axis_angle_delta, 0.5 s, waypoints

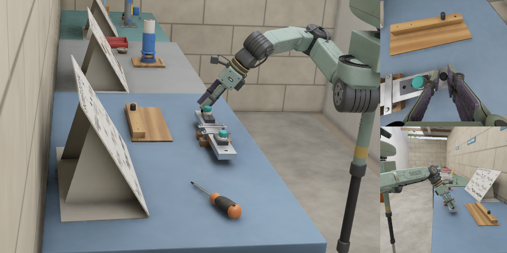R 649 -152 68, 57 -15 -81, -25 -97 0, 16. Base. Camera 1055 1682 681, -18 -92 -35, -98 17 7

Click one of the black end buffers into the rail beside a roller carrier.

position: 0.0 0.0 -0.7; rotation: 0.37 0.93 -0.06 0.2; gripper: 0.0
